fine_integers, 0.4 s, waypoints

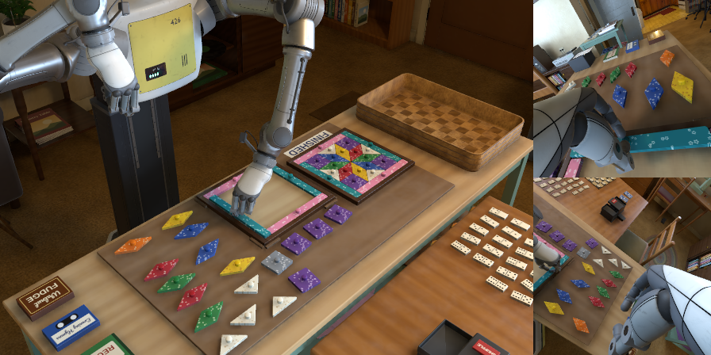R 445 -354 452, -37 0 -93, 93 0 -37, 11, tips 17 31 122, 18 70 123, 7 47 80, -10 44 71. L 519 -86 41, -16 -11 -98, -37 93 -4, 0, tips 18 -40 123, 19 -62 124, 7 -47 74, -11 -45 65. Base. Camera 1460 -905 1092, -57 56 -60, 70 71 0
44488,-35351,45165,-20144,-20107,3948,1074,1655,3150,12205,1785,7008,12346,663,4680,8035,-1028,4382,7131,51943,-8551,4148,5596,-29131,1106,0,1788,-4001,12272,1914,-6181,12389,715,-4691,7405,-1111,-4466,6541,0,0,0

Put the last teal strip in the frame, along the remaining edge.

44473,-35181,45224,-20157,-20116,3970,1083,1631,3107,12177,1732,7040,12349,640,4678,8079,-1026,4383,7122,51908,-8742,3396,6115,-29619,1438,0,1692,-4357,12081,1926,-5871,12239,711,-4692,7397,-1109,-4418,6573,2,-10,-4
